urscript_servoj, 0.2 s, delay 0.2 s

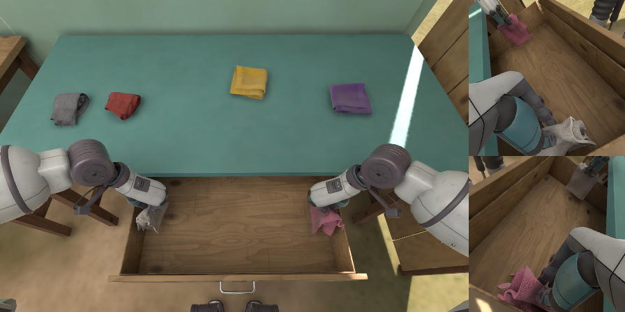R joints 20 62 -30 124 66 -67 -50, 395 -284 734, 0 -25 -97, 2 97 -25, 5, tips 21 36 154, 30 61 154, 6 64 156. L joints 60 71 -78 126 70 -51 -39, 393 258 748, 0 24 -97, 0 97 24, 4, tips 20 -39 154, 31 -63 155, 5 -63 155. Torso joints 491. Base. Head 0 60. Camera 175 0 1440, 50 0 -87, 0 -100 0
servoj([0.3537, 1.0743, -0.5277, 2.1596, 1.1519, -1.1770, -0.8693]) # right
rq_move(244) # right
set_thumb([0.021, 0.036, 0.154]) # right
set_index([0.030, 0.061, 0.154]) # right
set_middle([0.006, 0.064, 0.156]) # right
servoj([1.0498, 1.2458, -1.3557, 2.1953, 1.2189, -0.8958, -0.6762]) # left
rq_move(247) # left
set_thumb([0.020, -0.039, 0.154]) # left
set_index([0.031, -0.063, 0.155]) # left
set_middle([0.005, -0.063, 0.155]) # left
set_torso([0.491])
set_base([0.000, 0.000, 0.0000])
set_head([0.0011, 1.0523])

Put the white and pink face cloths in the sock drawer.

servoj([0.3735, 0.9984, -0.5773, 2.1323, 1.0761, -1.1893, -0.8525]) # right
rq_move(255) # right
set_thumb([0.024, 0.061, 0.147]) # right
set_index([0.029, 0.049, 0.149]) # right
set_middle([0.007, 0.054, 0.151]) # right
servoj([1.0219, 1.1764, -1.3676, 2.1622, 1.1521, -0.8869, -0.6314]) # left
rq_move(255) # left
set_thumb([0.023, -0.064, 0.146]) # left
set_index([0.029, -0.050, 0.150]) # left
set_middle([0.007, -0.056, 0.152]) # left
set_base([0.000, 0.000, 0.0001])
set_head([0.0011, 1.0551])
